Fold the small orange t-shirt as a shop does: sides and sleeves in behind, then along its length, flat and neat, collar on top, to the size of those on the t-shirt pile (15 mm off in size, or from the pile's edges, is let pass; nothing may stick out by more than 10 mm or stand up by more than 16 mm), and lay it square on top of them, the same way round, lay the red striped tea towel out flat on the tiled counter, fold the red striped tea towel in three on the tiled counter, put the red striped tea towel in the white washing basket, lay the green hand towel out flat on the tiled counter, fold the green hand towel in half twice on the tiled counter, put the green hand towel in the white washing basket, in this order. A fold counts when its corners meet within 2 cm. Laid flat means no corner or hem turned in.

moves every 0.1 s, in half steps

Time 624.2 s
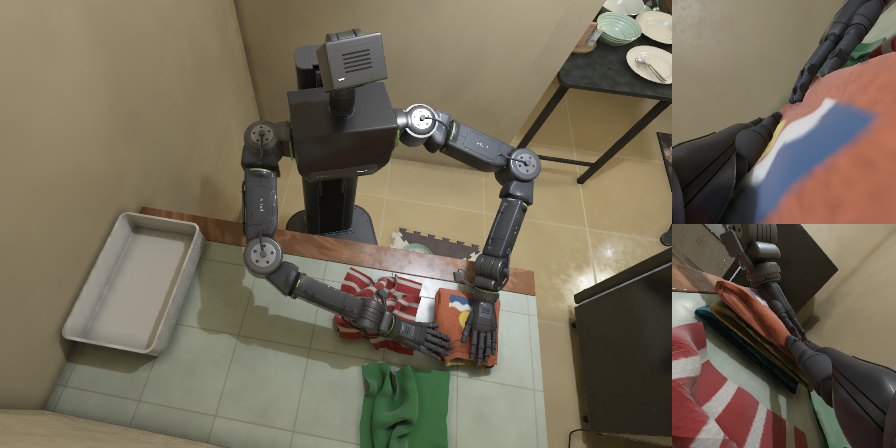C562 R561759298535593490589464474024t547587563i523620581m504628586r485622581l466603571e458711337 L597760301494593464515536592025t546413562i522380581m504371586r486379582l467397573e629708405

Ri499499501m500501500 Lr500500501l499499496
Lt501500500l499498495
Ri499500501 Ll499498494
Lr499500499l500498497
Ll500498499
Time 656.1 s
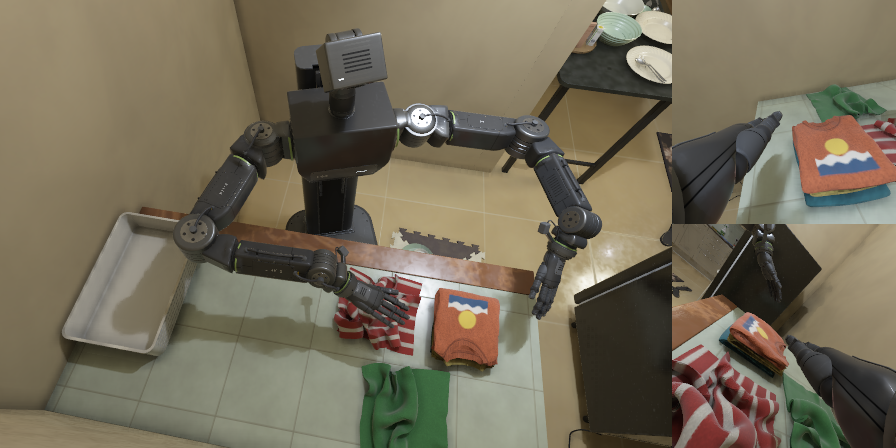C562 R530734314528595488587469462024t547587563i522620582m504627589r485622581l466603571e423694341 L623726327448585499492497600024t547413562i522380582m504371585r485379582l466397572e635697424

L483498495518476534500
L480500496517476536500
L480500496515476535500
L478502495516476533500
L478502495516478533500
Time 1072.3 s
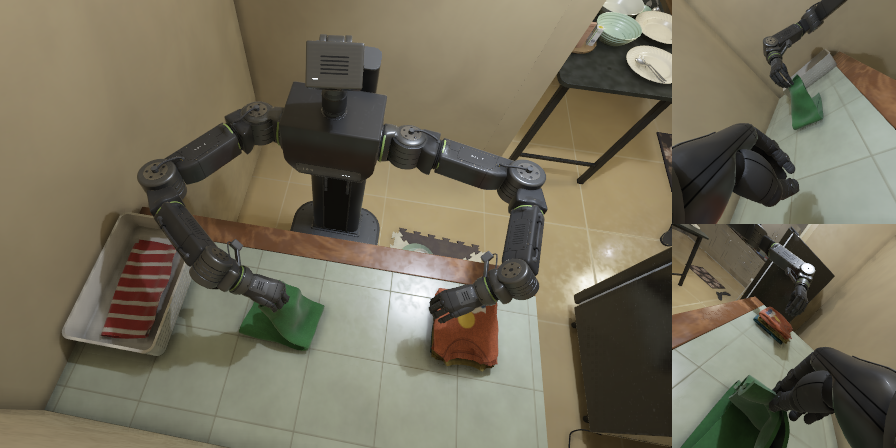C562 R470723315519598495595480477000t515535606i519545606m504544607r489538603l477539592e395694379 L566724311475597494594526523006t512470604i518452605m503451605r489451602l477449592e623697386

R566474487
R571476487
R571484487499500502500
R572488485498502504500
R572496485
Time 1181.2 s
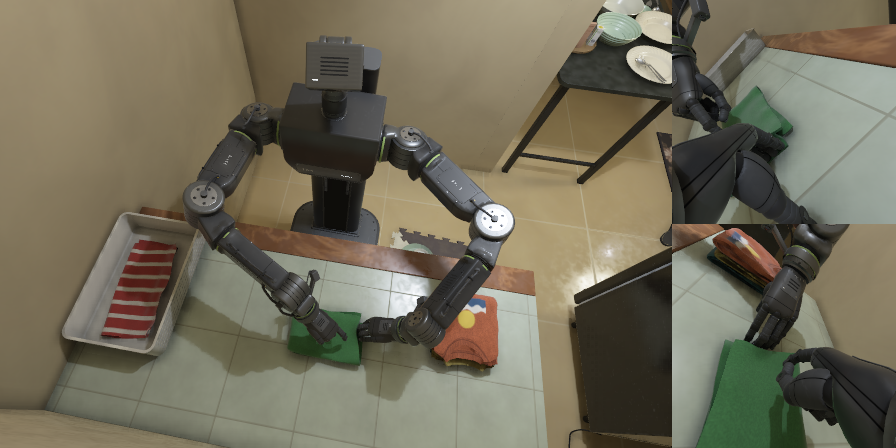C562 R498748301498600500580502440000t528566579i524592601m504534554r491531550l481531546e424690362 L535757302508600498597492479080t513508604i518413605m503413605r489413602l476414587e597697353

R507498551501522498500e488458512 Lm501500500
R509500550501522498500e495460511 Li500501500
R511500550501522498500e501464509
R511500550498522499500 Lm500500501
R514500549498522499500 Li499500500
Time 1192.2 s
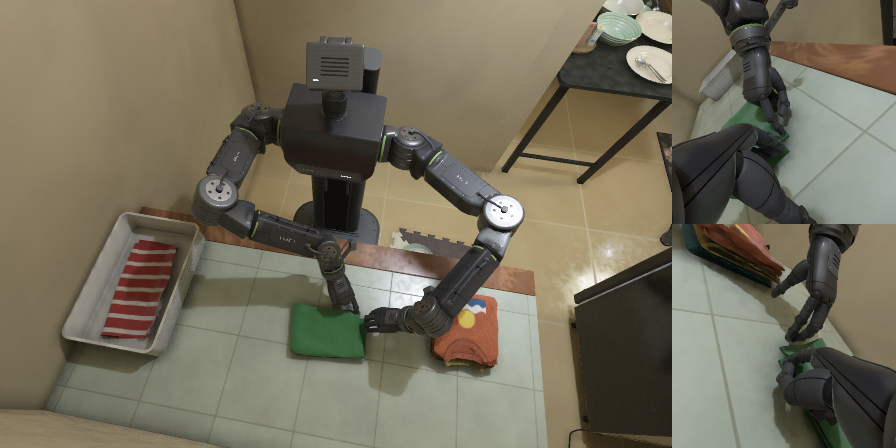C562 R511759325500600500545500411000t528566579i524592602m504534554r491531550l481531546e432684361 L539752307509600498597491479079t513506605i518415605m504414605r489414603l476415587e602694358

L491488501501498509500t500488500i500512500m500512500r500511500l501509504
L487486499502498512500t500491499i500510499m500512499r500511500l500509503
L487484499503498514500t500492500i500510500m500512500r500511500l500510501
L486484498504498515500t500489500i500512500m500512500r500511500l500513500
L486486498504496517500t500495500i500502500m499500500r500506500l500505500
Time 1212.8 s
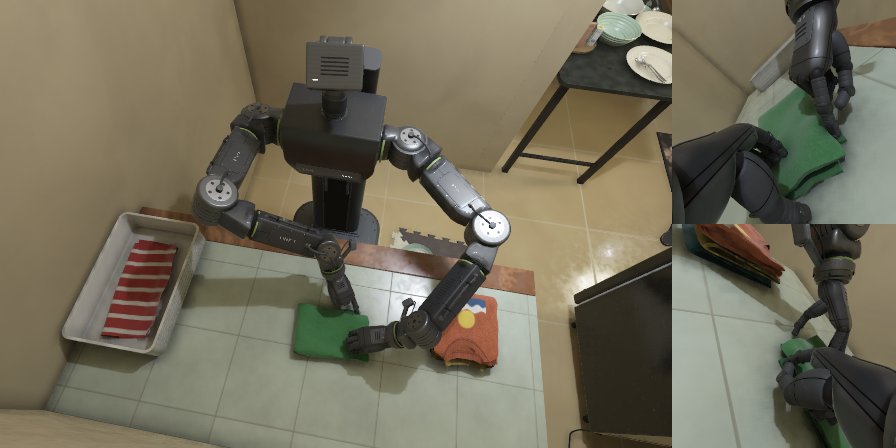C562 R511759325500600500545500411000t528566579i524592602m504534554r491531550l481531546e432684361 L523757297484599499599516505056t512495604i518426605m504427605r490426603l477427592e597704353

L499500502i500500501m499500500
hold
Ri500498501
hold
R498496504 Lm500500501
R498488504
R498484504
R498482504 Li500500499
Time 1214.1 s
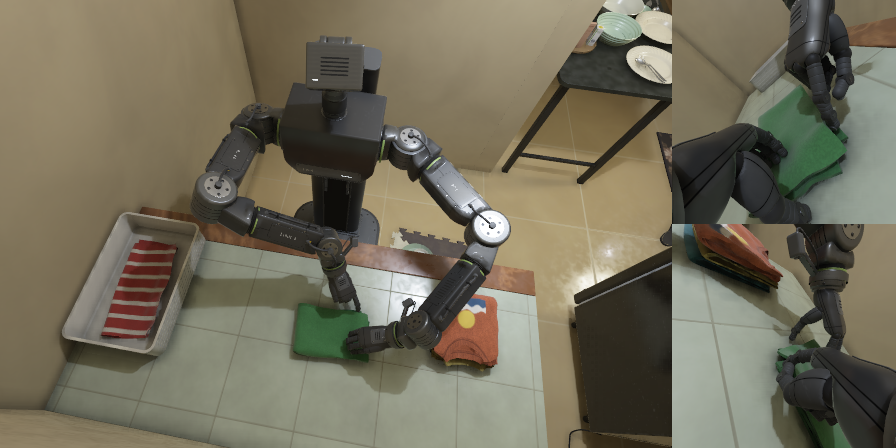C562 R512755327500600500545500411000t528566579i524592602m504534554r491531550l481531546e432682362 L523757297484599499599516505056t512495604i518426605m503427605r490426603l477427592e597704353

R519498511e520494498
R517502507e519498497
R515506504
R512512503
R511516500 Lm500500501
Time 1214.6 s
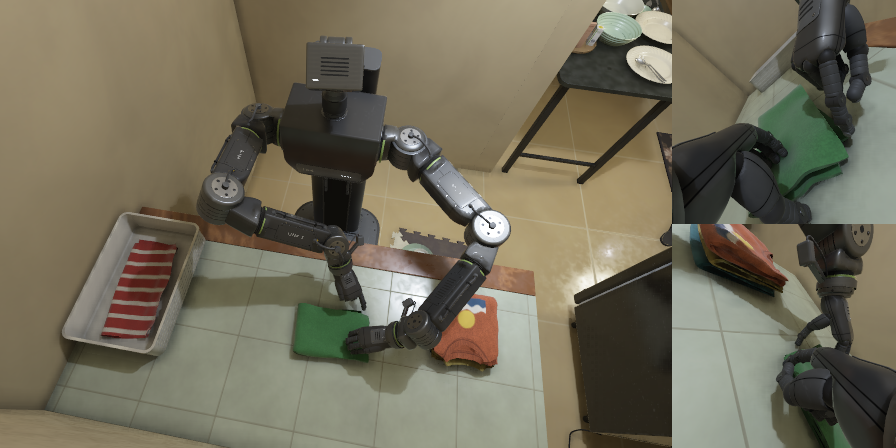C562 R516756328500600500545500411000t528566579i524592602m504534554r491531550l481531546e436682361 L523757297484599499599516505056t512495604i518426605m503426605r490426603l477427592e597704353

R509518499 Li500501501
R507518499
R504512500
R502506501
R500502500
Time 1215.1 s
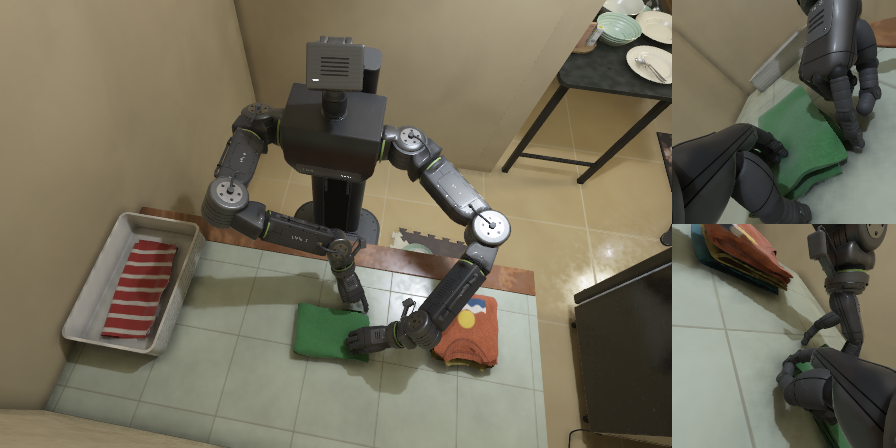C562 R517759327500600500545500411000t528566579i524592602m504534554r491531550l481531546e438684360 L523757297484599499599516505056t512495604i518427606m503426605r490426603l477427592e597704353

R501500498
R500500496 Li500500499
R500500496
R499498493
R499498493
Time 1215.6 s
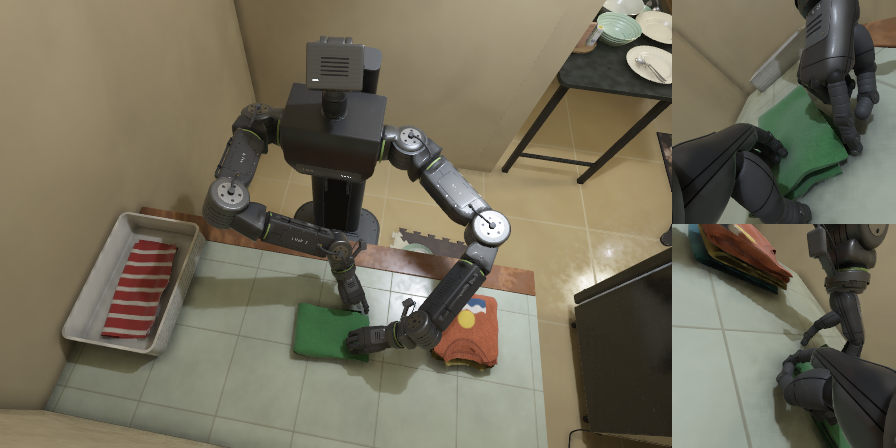C562 R518760326500600500545500411000t528566579i524592602m504534554r491531550l481531546e439685360 L523757297484599499599516505056t512495604i518426605m503426605r490426603l477427592e597704353

R498498490
R496500489
R495500487
R495498487 Lm499500499
R495498487 Li500501501
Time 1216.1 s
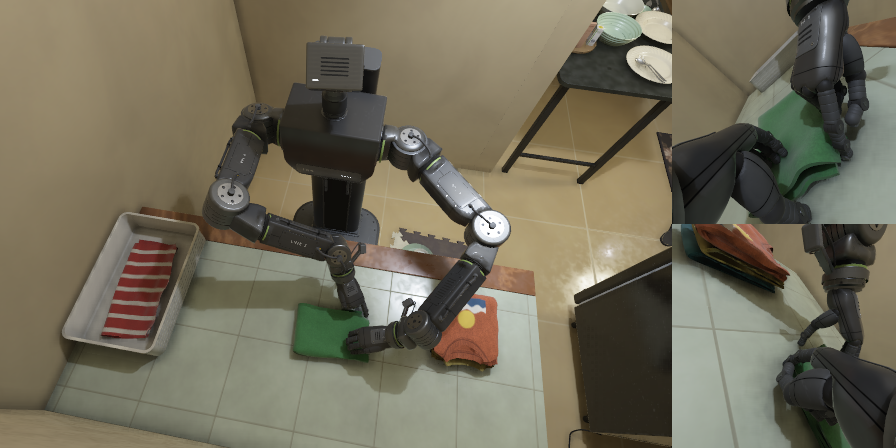C562 R517760324500600500545500411000t528566579i524592602m504534554r491531550l481531546e438685360 L523757297484599499599516505056t512495604i518426605m503426605r490426603l477427592e597704353

R495498487
R495498491
R495498496 Lm500500501
hold
hold
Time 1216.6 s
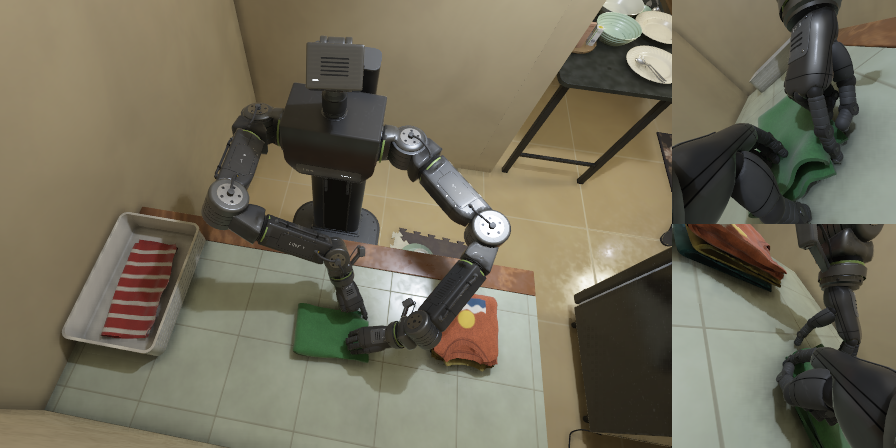C562 R516760321500600500545500411000t528566579i524592602m504534554r491531550l481531546e438686360 L523757297484599499599516505056t512495604i518427606m503426605r490426603l477426592e597704353

hold
R498500499
R500500496
R499500493 Li500500499
R499498493 Lm501500500
R499498493501498498500
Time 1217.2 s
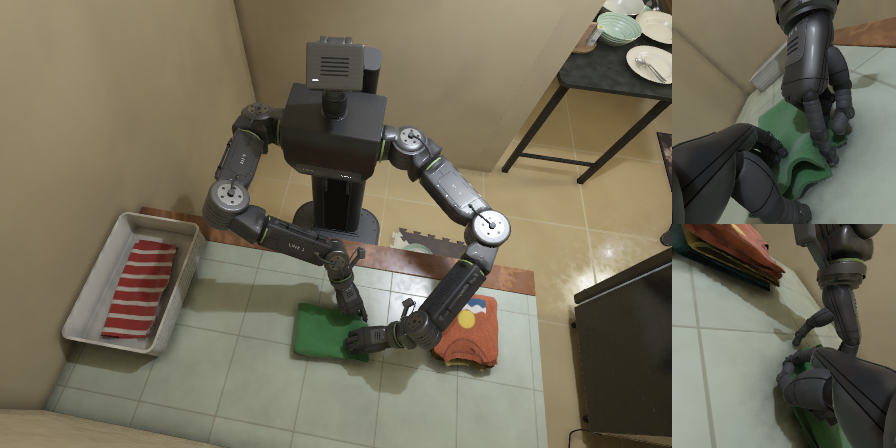C562 R516760320500600500545500411000t528566579i524592602m504534554r491531550l481531546e438686360 L523757297484599499599516505056t512495604i518426605m503426605r490426603l477426592e597704353

R499498493
R499500493
R498500495500500500500
hold
R498498499 Li500501501
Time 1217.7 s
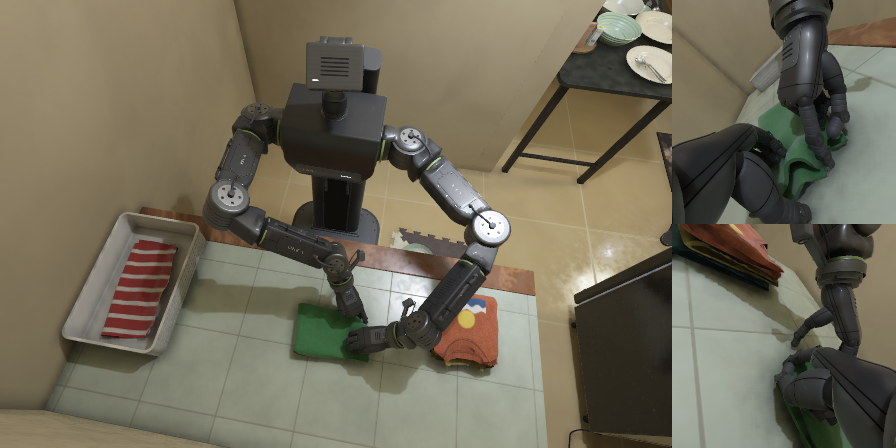C562 R516760318500600500546500411000t528566579i524592602m504534554r491531550l481531546e438687360 L523757297484599499599516505056t512495604i518426605m504426605r490426603l477426592e597704353

hold
Lm499500500
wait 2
L498500504500496500500
L498500506499492502500
L498498506499488502500
L495498507499486502500
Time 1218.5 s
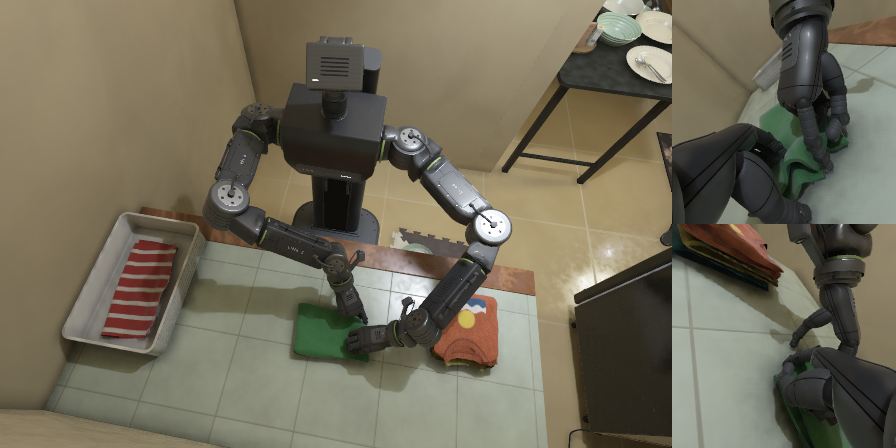C562 R516760318500600500546500411000t528566579i524592602m504534554r491531550l481531546e438687360 L523757297483599499598517508056t512495604i518427606m503426605r490426603l477426592e598704354

L495498507499484502500i500500499
L495500507499486502500m501500500
L498500506
Li500499500
Li500498500m500499501
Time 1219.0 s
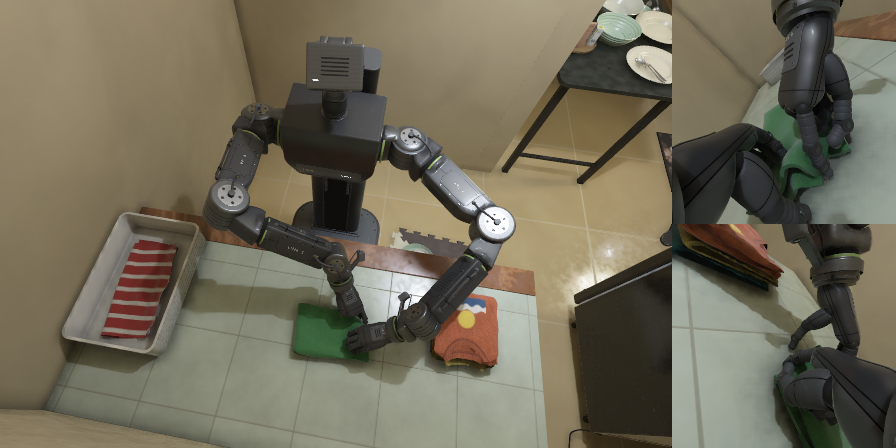C562 R516760318500600500546500411000t528566579i524592602m504534554r491531550l481531546e438687360 L522757298482598497597518516056t512495604i518427605m504427605r490426603l477426592e600704356

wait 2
L496498500499500502500t500497500i500504501m500503500r500502500l500501500
L494498499498500504500t500491500i500510500m500508499r500507500l500507500
L493500501500500504500t500496500i500505500m500506499l500505500
L493500501499500506500t500493500i500503500m500502500r500507500l500504499
L493500501t501486498i500507499m500503499r500506500l500503499
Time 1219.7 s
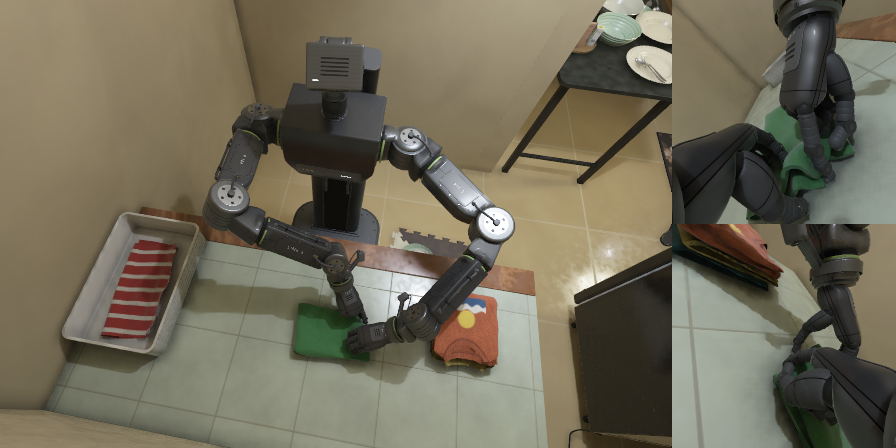C562 R516760318500600500546500411000t528566579i524592602m504534554r491531550l481531546e438687360 L522757297480598497596521516044t513489604i518433605m504432605r490433603l477432592e600704356

L493498501498500506500t501478496i500511499m500505499
L491498501498500506500t501481495i500512498m500507499r500505499l500504500
L493500501499500506500t501486496i500511498m500507499r500506499l500506500
L493500501t501494499m500506500r500507500l500507500
L493500501500500504500t500501502i500505500
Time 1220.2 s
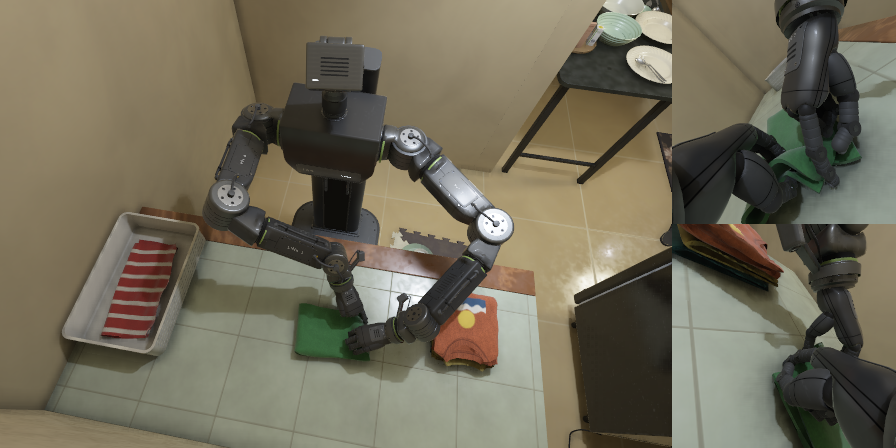C562 R516760318500600500546500411000t528566579i524592602m504534554r491531550l481531546e438687360 L520757297476597496596525516013t514468601i518443604m504441604r490441602l477440592e600706356

L493500501498500504500t500503502i500503500m500502501r500505500l500504500
Lt500503501r500504500l500504500
Lt500502501m500501501r500504500l500504500
L499498502t500502501i500501501
Lt500502501i500500501
Lr500503500l500501500
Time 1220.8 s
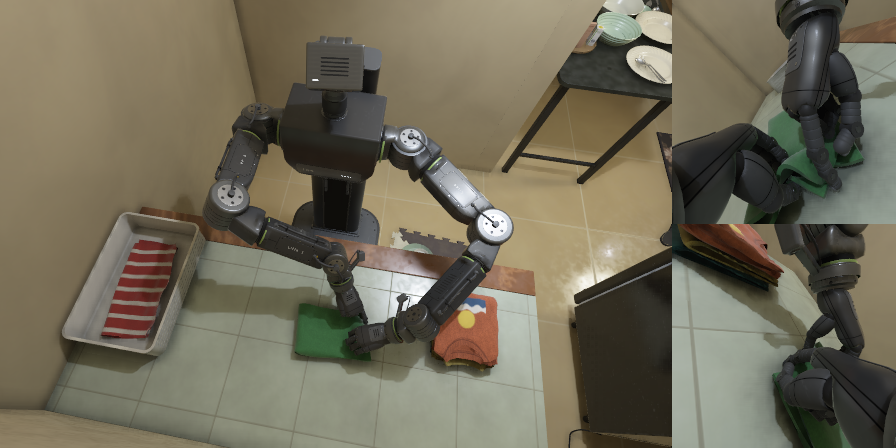C562 R516760318500600500546500411000t528566579i524592602m504534554r491531550l481531546e438687360 L520756297474596495595527516017t513475604i518446605m504444605r490447603l477447592e600707356

Li500501500m500501500l500502500
hold
Lt500495499i500503500m500502500r500502499
L499498502t501487496i499507498m500504499
Lt502479492i499512496m500507498r500502499l500501500
L499496502t502481492i499512496r500502500
Lm500506498r500502500l500501500
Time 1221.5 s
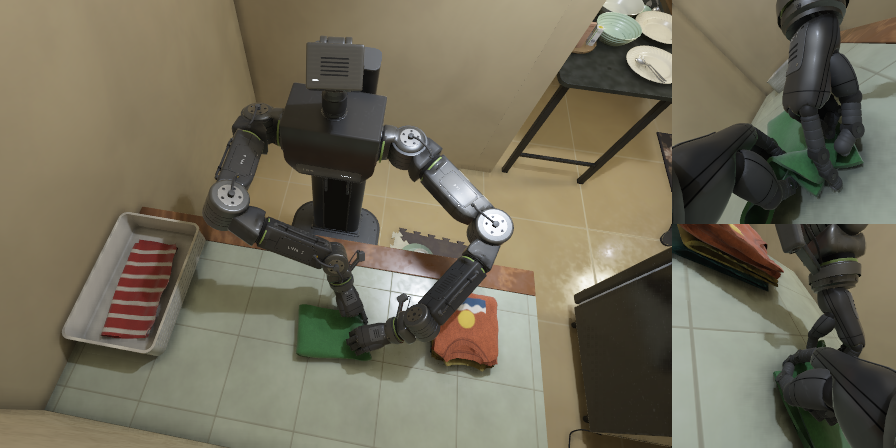C562 R516760318500600500546500411000t528566579i524592602m504534554r491531550l481531546e438687360 L520756297474596495595527516007t513467602i517448605m504447604r490450602l477449592e600706356

L497496503i500512496r500502500l500501500
Lm500506498r500502500l500502500
Lt502484493r500503500
L499500502i499512496
hold
Li500513496m500506498
Ll500501500
Lt503483493r500502499
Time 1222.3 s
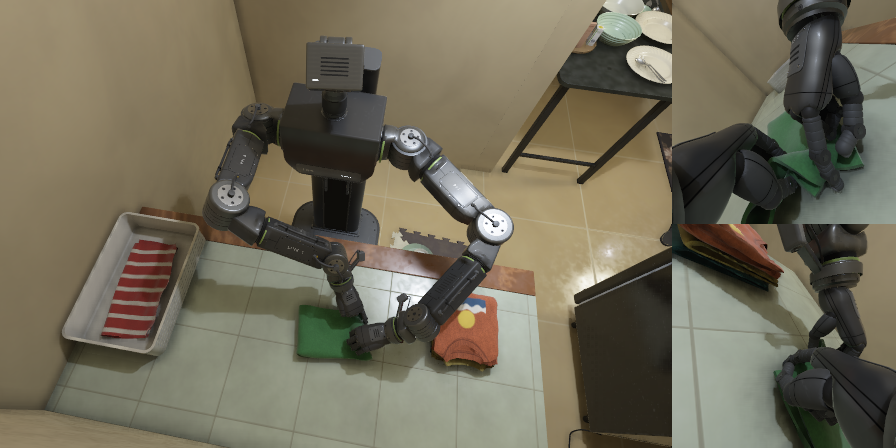C562 R516760318500600500546500411000t528566579i524592602m504534554r491531550l481531546e438687360 L519756297474596495595527516006t513467602i518449605m503448605r490452603l477451592e600706356

Li499513495m501506498l500501500
Lm501507498r500503499l500501500
Lt502482492
Ll500501500
R498498504 Li499514495r500502500
R501492507e508488501
R504486511e508486501 L498498504
R506482516 L498496504t502481492m500507497
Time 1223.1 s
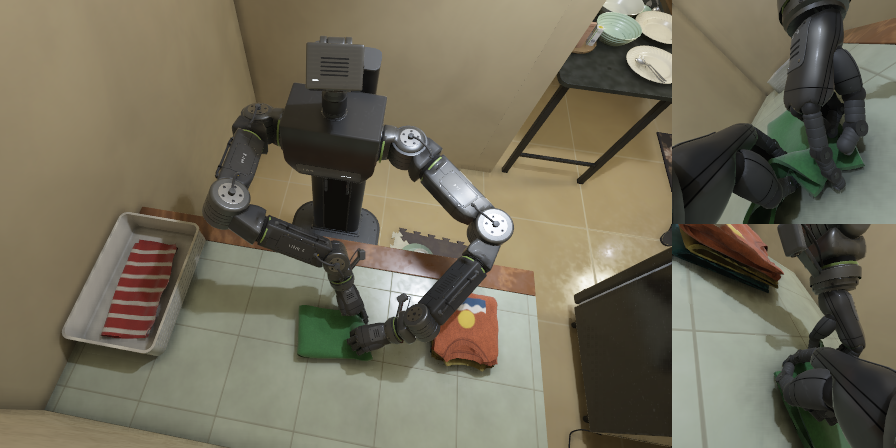C562 R517758319500600500546500411000t528566579i524592602m504534554r491531550l481531546e439685360 L519756297474596495595527516005t513467603i518450605m504449605r489454603l477454592e600706356

R507478520500502500500
R504476526 L499494502
R502474531 L499490502r500502499l500501500
R495470537 L499486502
R487468545 L498482504
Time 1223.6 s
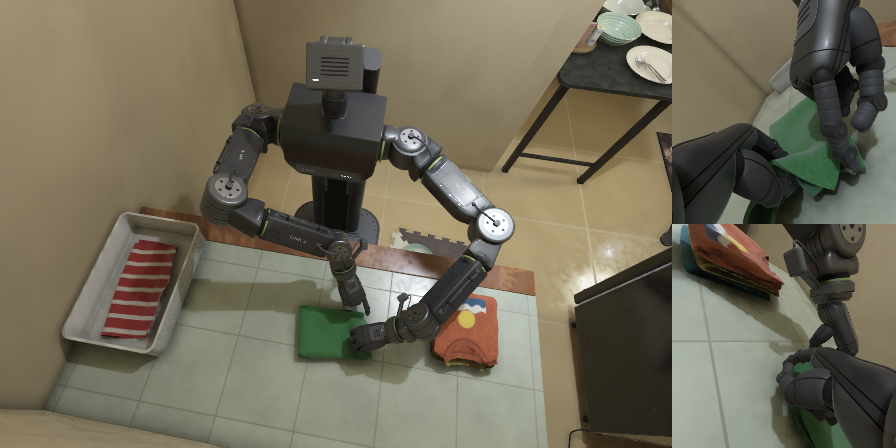C562 R518754324500600500545500411000t528566579i524592602m504534554r491531550l481531546e438681361 L520754297474596495595526516005t513467603i519450606m504449605r489454602l477454592e600706356

R477474549 L498480504e499486497
R471480553 L497478503
R463488551e466480514 L497478501
R457494554 L497478503
R449498552 L497480503
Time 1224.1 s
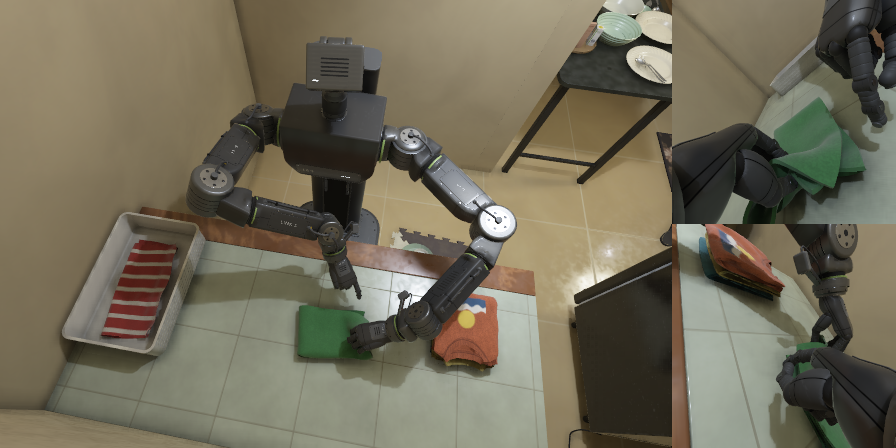C562 R512750334501600500545500411000t528566579i524592602m504534554r491531550l481531546e431677364 L519750297474596495595526516005t513467603i519450606m504449605r489454602l477454592e600703356

R442500554 L494480504
R437500551 L492480503
R435500550e441492525 L492480503
R436500547 L492482503
R442498543 L494484504
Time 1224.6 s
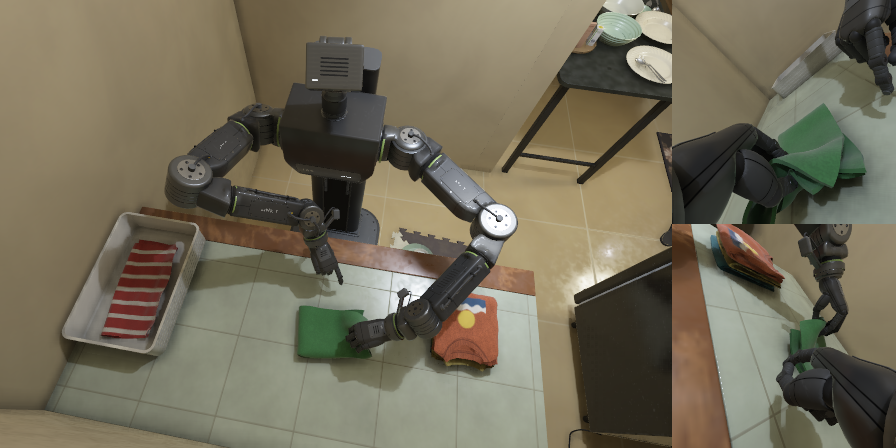C562 R498750345501600500545500411000t528566579i524592602m504534554r491531550l481531546e419675368 L518746297474596495595526516005t513467603i519450606m504449605r489454602l477454592e600701356

R460500528
R478500517 L497494503
hold
hold
hold
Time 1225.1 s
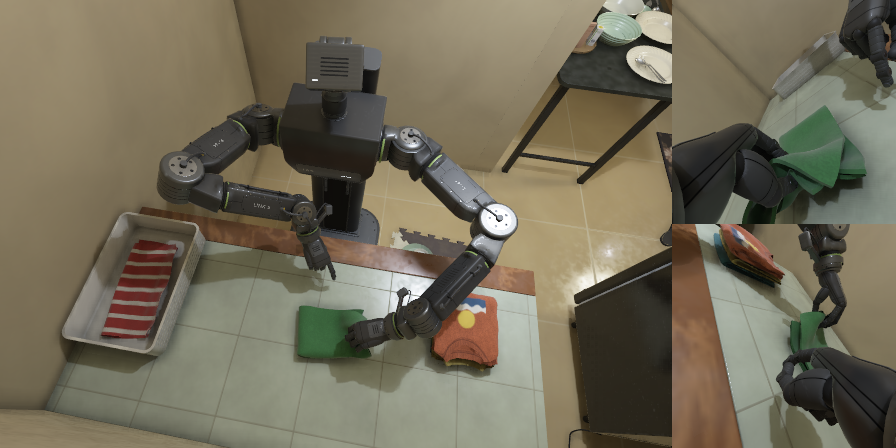C562 R494750348500600500545500411000t528566579i524592602m504534554r491531550l481531546e414675371 L518746297474596495595526516005t513467603i519450606m504449605r489454602l477454592e600701356

R504496491 L499502502
R509496478 L499506502
R516494468 L502510501
R520496463 L502512501
R522496459 L503514503
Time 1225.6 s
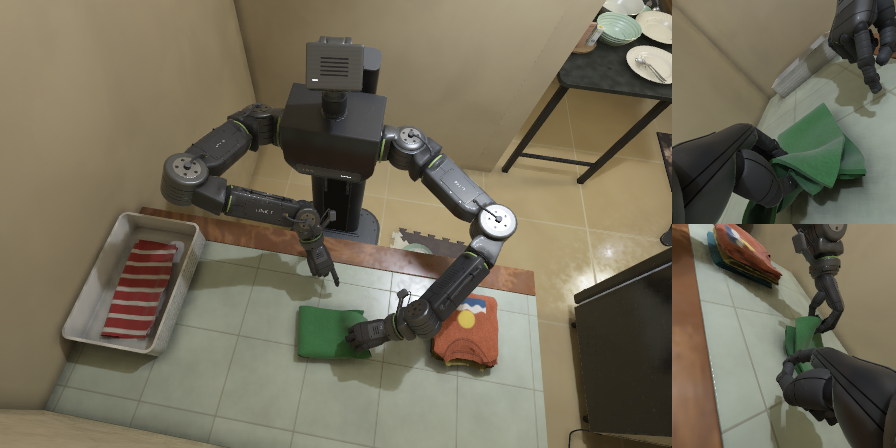C562 R497750342500600501545501411000t528566579i524592602m504534554r491531550l481531546e416675369 L518747297474596495595527516005t513467603i519450606m504449605r489454602l477454592e600701356

R520498459497500501500e527498488 L501514503
R520500459 L501514503
R519502460 L501512503
R518506464 L501512503
R516510468 L501510503
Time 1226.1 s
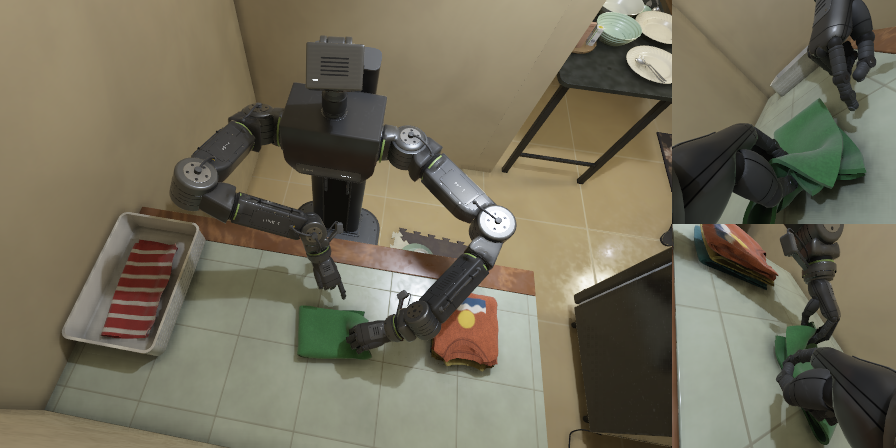C562 R501750334499600500545500411000t528566579i524592602m504534554r491531550l481531546e422676367 L519750297474596495595527516005t513467603i519450606m504449605r489454602l477454592e600703356

R514512473 L501508503
R511512479 L501506503
R508508486
hold
hold
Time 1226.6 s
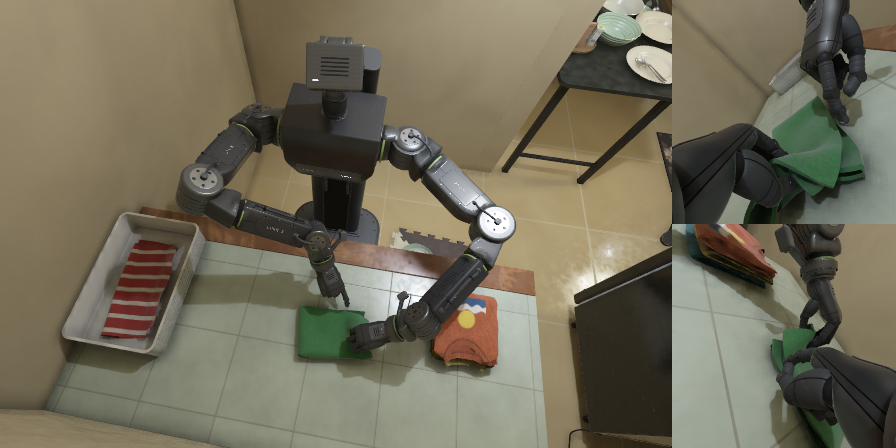C562 R504752329499600500545500411000t528566579i524592602m504534554r491531550l481531546e425678365 L519752297474596495595527516005t513467603i519450605m504449605r489454602l477454592e600704356

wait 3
R503502499
R506504496
R511508496
R511510494
R511512494501498498500
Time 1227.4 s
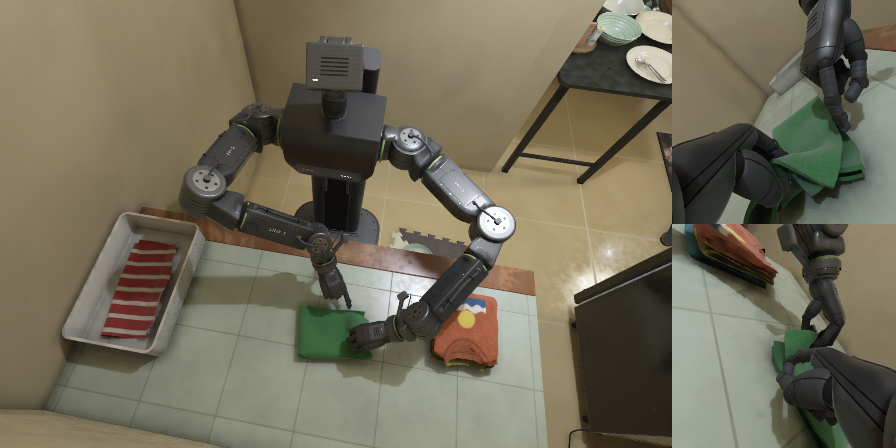C562 R505754328499600500545500411000t528566579i524592602m504534554r491531550l481531546e427679364 L519752297474596495595526516005t513467603i519450605m504449605r489454602l477454592e600704356

R509512495
R503514497
R501516498
R500516500
R499518502e511508496
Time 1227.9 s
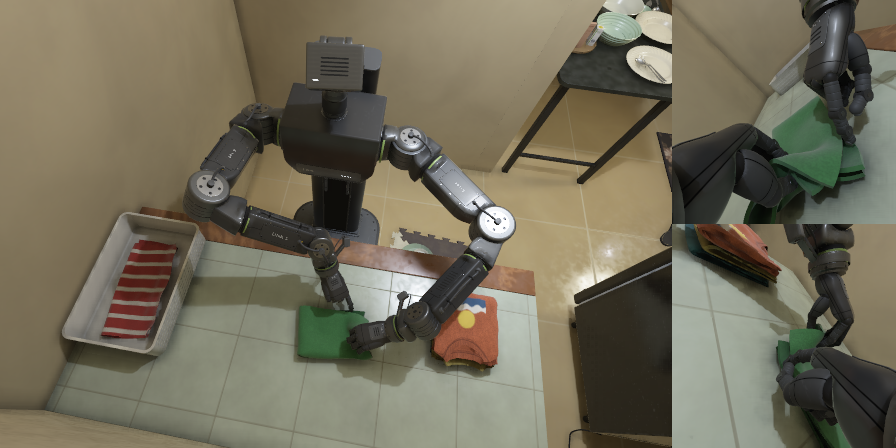C562 R507757327500600500546500411000t528566579i524592602m504534554r491531550l481531546e428682363 L519752297474596495595526516005t513467603i519450605m504449605r489454602l477454592e600704356

R497516501e508506497
R497514501e503508497
R497510501
hold
L497500501
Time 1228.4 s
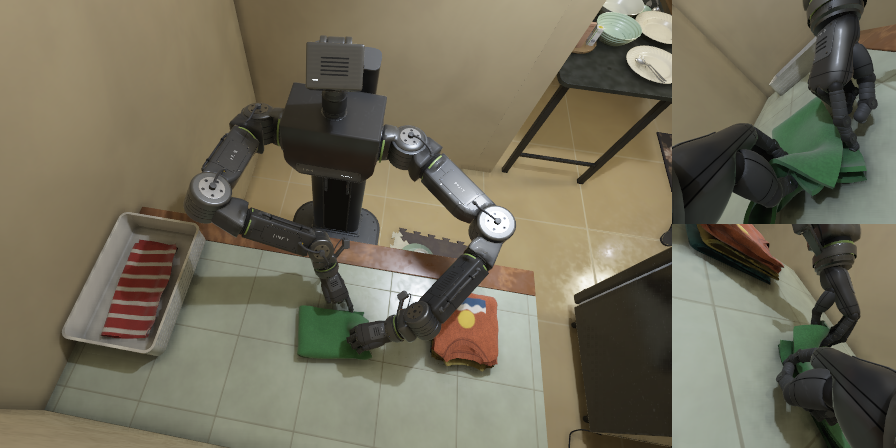C562 R507759327501600500546500411000t528566579i524593601m504534554r491531550l481531546e428683362 L519752297474596495595526516005t513467603i519450605m504449605r489454602l477454592e600704356

R499502502i500499501
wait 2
Ri500497501
hold
Lt501486495i498511496m500506498
Lt501490496i499509497m500505498
Ri500497502 Lt501493498i499508498m500504499r500502500
Lt501494498i500507498
